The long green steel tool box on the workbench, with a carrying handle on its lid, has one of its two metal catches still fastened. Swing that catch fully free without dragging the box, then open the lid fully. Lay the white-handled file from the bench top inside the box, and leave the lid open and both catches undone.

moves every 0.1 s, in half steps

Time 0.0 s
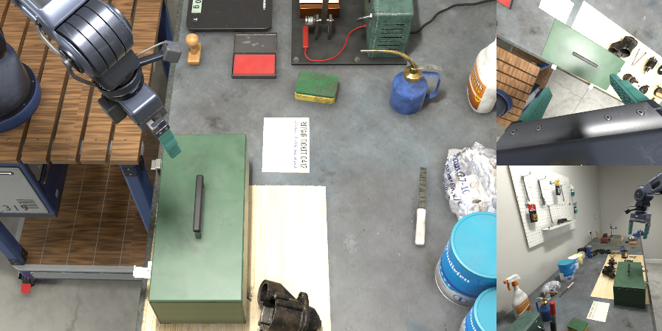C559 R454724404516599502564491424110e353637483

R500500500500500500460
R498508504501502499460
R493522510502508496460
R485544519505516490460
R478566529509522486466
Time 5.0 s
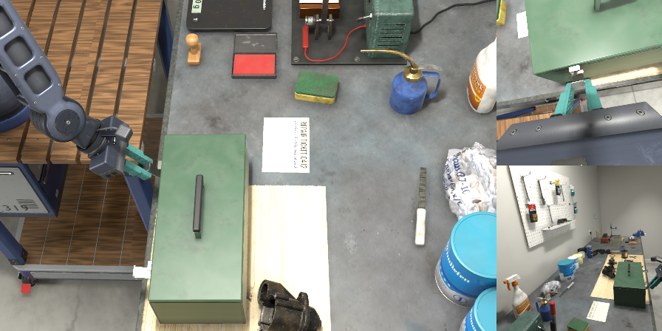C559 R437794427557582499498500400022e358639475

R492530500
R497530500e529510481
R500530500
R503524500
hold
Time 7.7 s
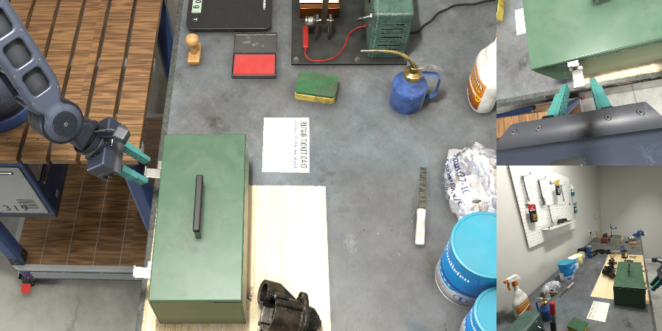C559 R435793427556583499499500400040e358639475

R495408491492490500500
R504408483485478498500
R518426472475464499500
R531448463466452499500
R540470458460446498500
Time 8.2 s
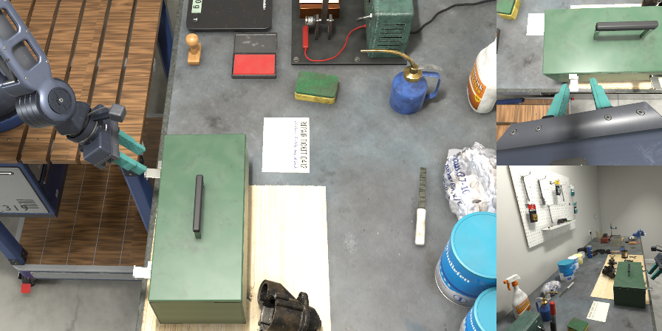C559 R438778423557582499519485403040e348636485

R544482457458442498500
R547488457458442498500
R549492455458442498500
R547492454458442498500
R547492454458442498500
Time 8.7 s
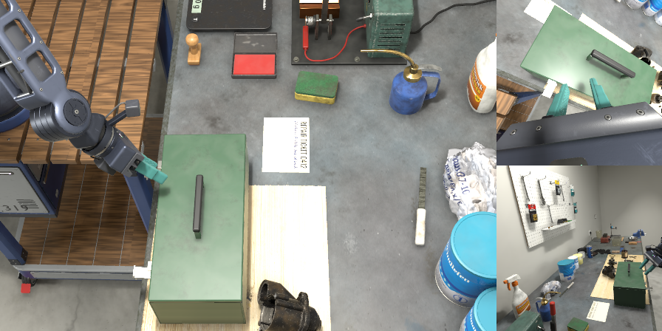C559 R447776414558581498554459427040e353637479

R547492457458442498500
R549492455456442497500
R547492457456442497500
R546492455459442497500
R546492458460444498500
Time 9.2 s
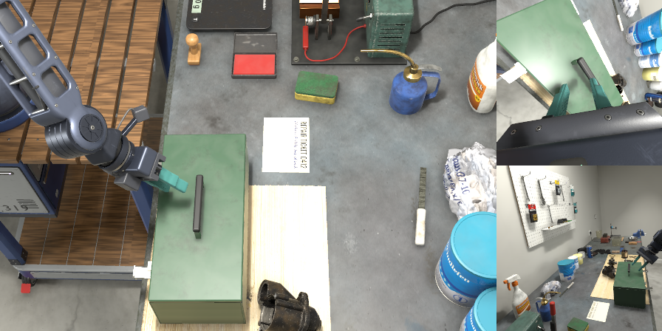C559 R457774405560580498575442468040e359639472

R543494461463448498500
R534494469469458499500
R524496476477470499500
R513498488487482498500
hold
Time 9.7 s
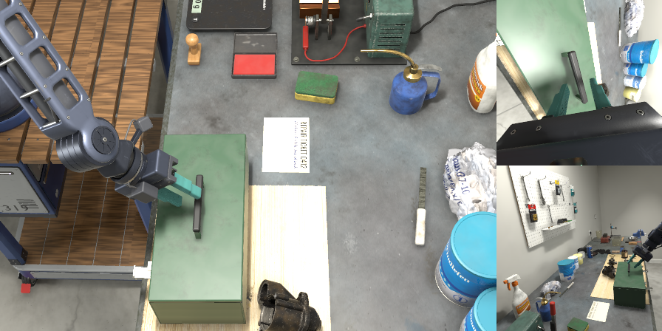C559 R462773400561579499579439498040e363641466

hold
hold
hold
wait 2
R513514499500500500487e519506494
R524530500
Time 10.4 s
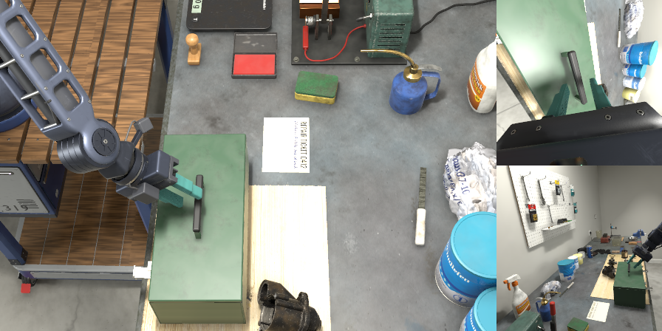C559 R463774400562579500579438499039e364642466

R533542500
R531542498500500503500
R527522500498502510500
R521500499498502521500
R521478499496502531500
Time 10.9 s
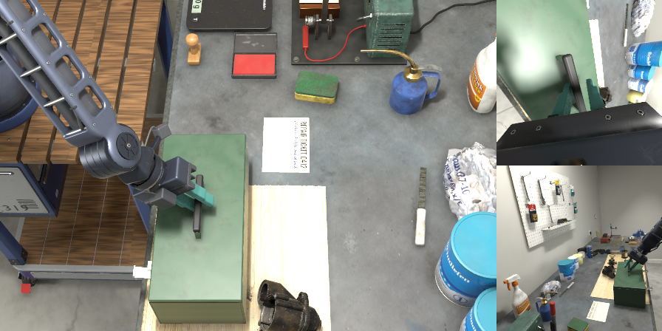C559 R469780399556583499583444499028e371644463

R524468500495502539500
R531462498494502544500
R534462499494504546500
R537466499492504548500
R540468499492502548500
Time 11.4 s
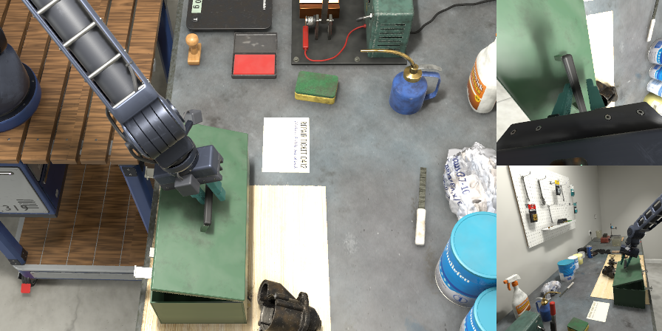C559 R474774399532595496595468499028e381645472

R543472499492502548500
R544476498494502549500
R547480498492500548500
R550484498492500548500
R550490498492500548500
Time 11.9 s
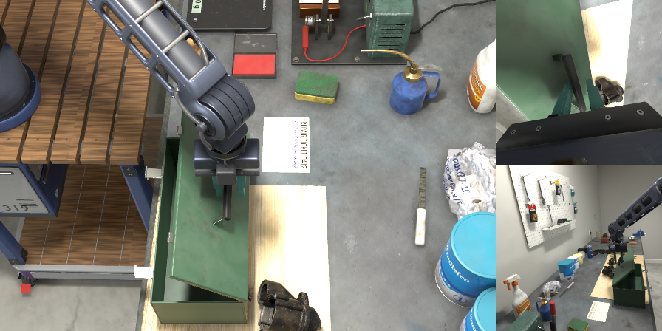C559 R483768399495599490600505499027e398652476

R551496499492500548500
R548502499495498548500e610572508
R548506499495498548500
R548510499495498548500
R548514499495498548500
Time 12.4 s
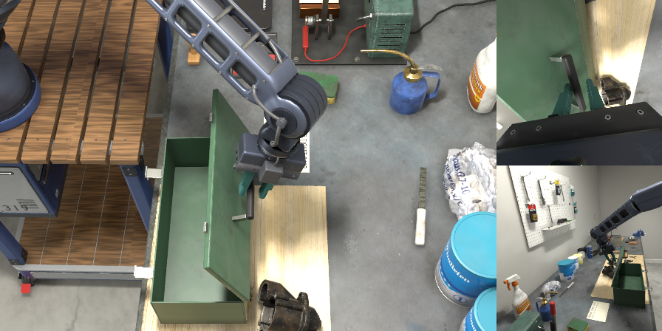C559 R491768399466593487594534499027e419666477

R545518499495498548500
R540522499494496546500
R535522500495496542500
R531522501497496538500
R526520498497498532500
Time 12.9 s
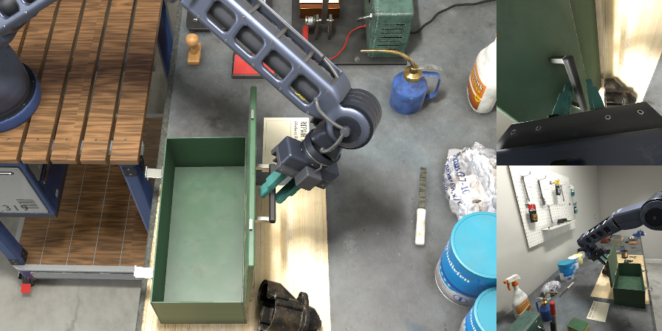C559 R500772399438576482578563499027e438684476

R521518499497498530500
R517516498496498525500
R513512499498498521500
R508508500
hold
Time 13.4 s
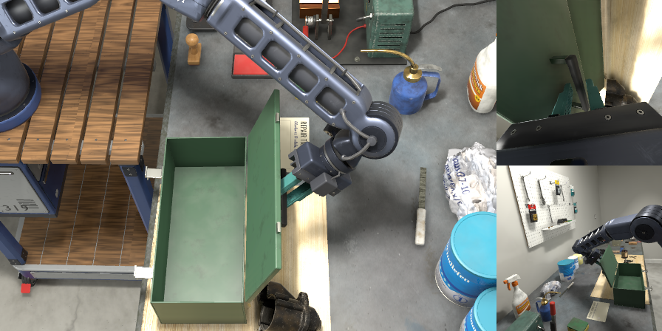C559 R503775398428566480568574499027e446696475

hold
hold
R514488503500500500506
R529478508
R553480514496500493500
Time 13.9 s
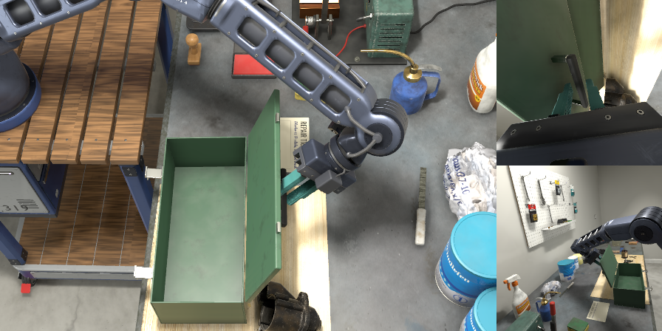C559 R505774399427566480567574499027e447697475

R574494516491498487500
R595518521485498475500
R612538525480498467500
R621554528478498461500
R626558528475498458500
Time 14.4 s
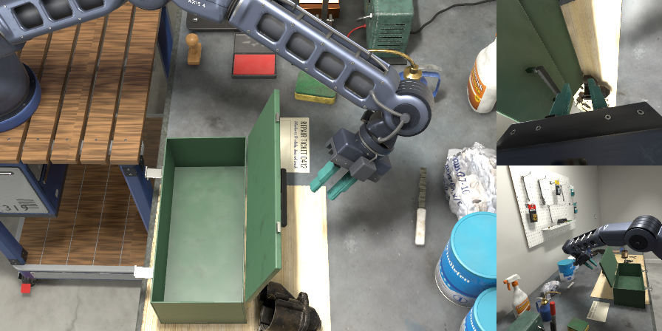C559 R524777403439574473578562493033e452705476

R628560529475498458500
R629560528474498456500
R628560527474498456500
R628558527475498455500
R629558528475498455500
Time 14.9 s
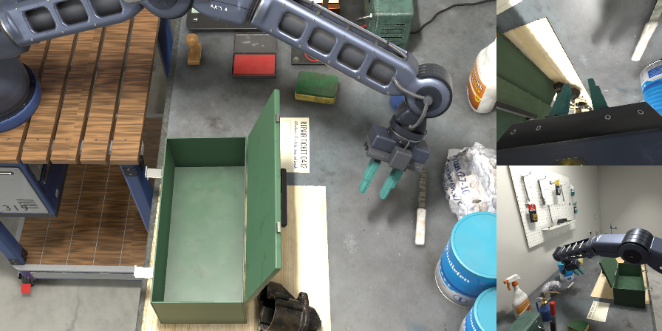C559 R552790409465583457594531485033e458716481

R628556527475498455500
R621554525476498459500
R609548524479498462500
R586536519483498470500
R563526513488498478500
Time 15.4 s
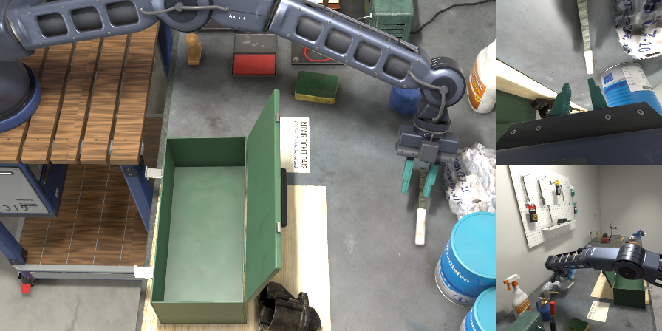C559 R573800414486582444598504483033e464730486

R536514507
hold
R506502500497500497500
hold
hold
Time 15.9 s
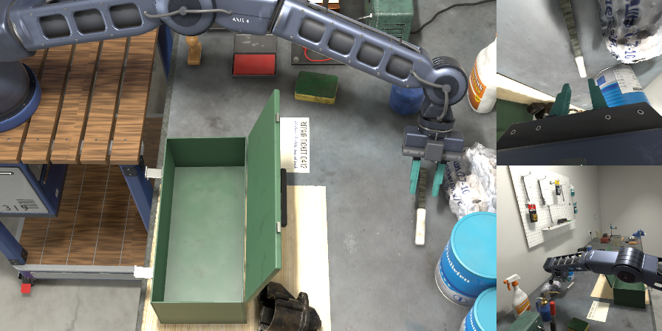C559 R577801414490581442599500483033e465733486

hold
R502516496500500500511
R503534489
R505556479
R505564476
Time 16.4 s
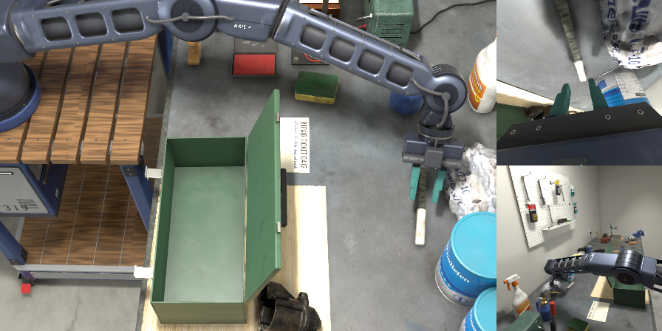C559 R577805413490581442599500483034e466736485

R504566475
R502558476
R501548480
R501536486
R500522492
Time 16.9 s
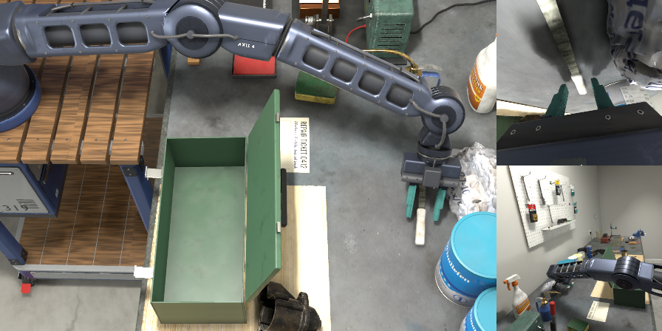C559 R578816408490581442599500483044e467744482

hold
R500504497
hold
hold
R499500499500500500460
R500498500500500500460
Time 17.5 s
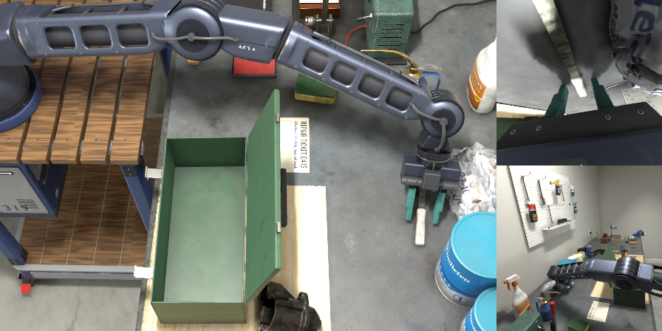C559 R578818408490581442599500483044e467745481

R500498500500500500460
R500498500500500500462
hold
hold
R500492500
R500476500
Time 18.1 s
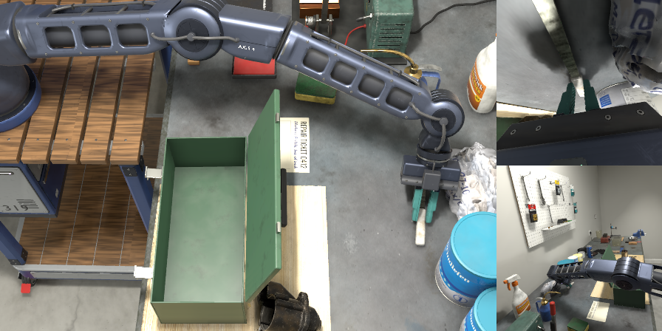C559 R578818408490581442599500483017e467745481

R497454500
R492434500
R485422498
R479414498
R476420498
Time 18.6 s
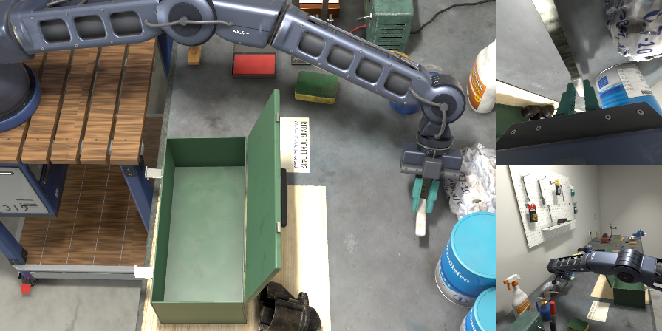C559 R576806407490581442599500483017e465736482

R479434498
R485454498
hold
hold
hold
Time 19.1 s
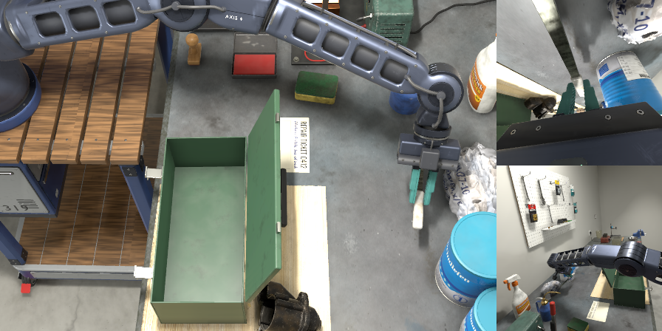C559 R573797407490581442599500483017e463728484

hold
R487480498e495480513
R476458498
R459426494
R447402492500498500500
R437386490
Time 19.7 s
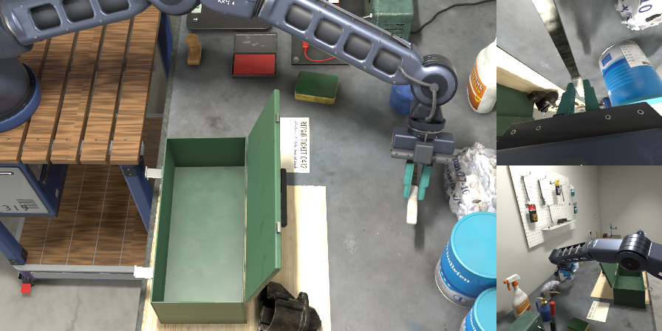C559 R568788406490581442599500483017e460718487

R431378490500496500500
R428376487
R428376487
R427378488500498500500
R421382488501496501500
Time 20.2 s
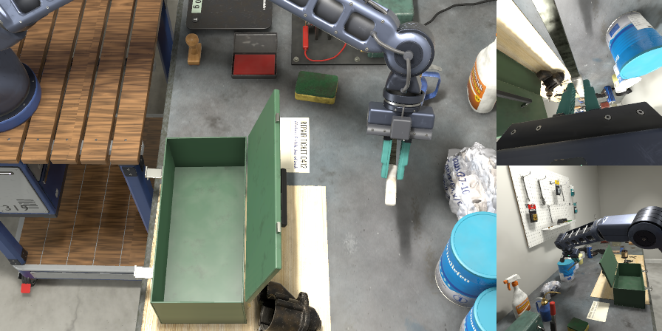C559 R555766404491581442599500485017e447695492

R413386488
R404394485500496500500
R395406483500496500500
R385418481500496500500
R376434481500496500500
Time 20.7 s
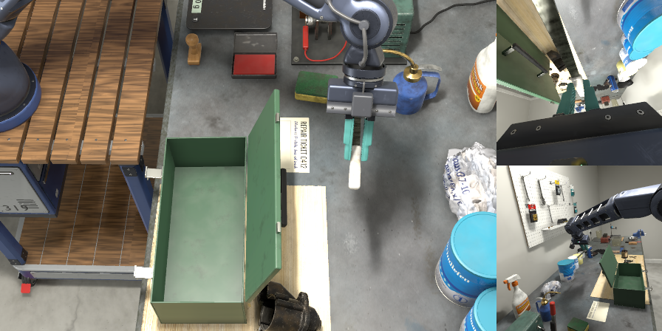C559 R534743400493581441599500488017e430674494

R371448480500494500500
R364464479
R361476479501494501500e392422512
R361486479501494501500
R361494479501494501500
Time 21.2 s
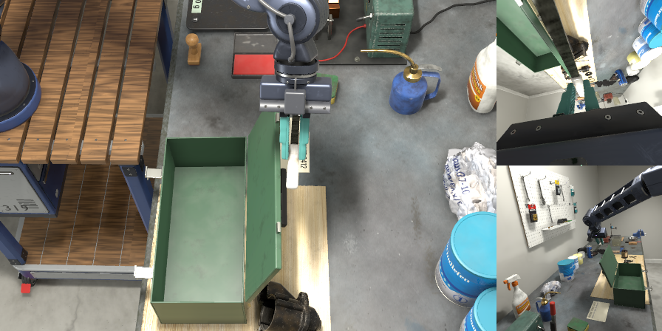C559 R507735396496581441600500493017e408656497

R359504477500494500500
R361516479500494500500
R365534477
R373554480501496501500
R390578484501496501500
